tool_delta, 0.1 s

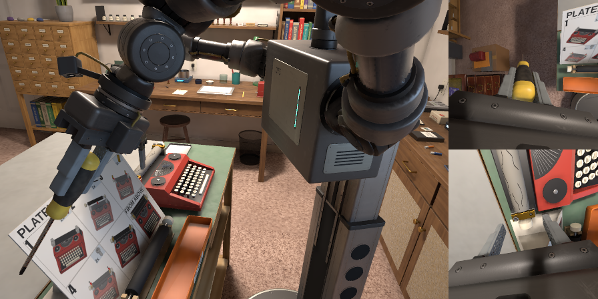R -306 507 917, 0 100 0, 99 0 -16, 70. L -200 226 351, -52 82 -26, 33 47 82, 29. Base. Camera 1472, 1 44 90, 100 -2 0

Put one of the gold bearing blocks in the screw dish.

R501500505 L500500500500500500471
